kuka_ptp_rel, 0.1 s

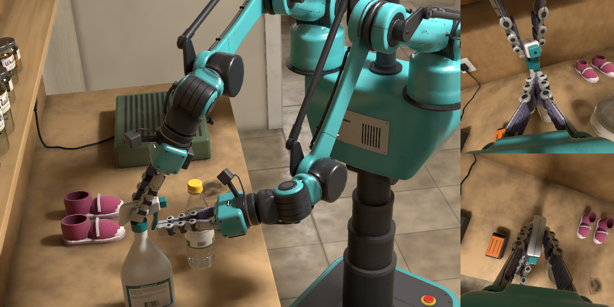R joints -16 65 99 -26 73 59, 851 -59 257, 40 -32 -86, -63 -77 -1, 23. L joints 0 68 141 75 54 -81, 819 -23 203, 59 -78 -21, -80 -60 0, 0. Torso joints 333. Camera 1648 863 1110, -65 -55 -53, -62 78 -5

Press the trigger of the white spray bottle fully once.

R: PTP_REL {A1 -0.04, A2 -0.09, A3 0.07, A4 -0.02, A5 0.01, A6 0.04}
R: GRIP(10.2)
L: PTP_REL {A1 -0.01, A2 0.06, A3 -0.11, A4 0.01, A5 -0.01, A6 -0.01}
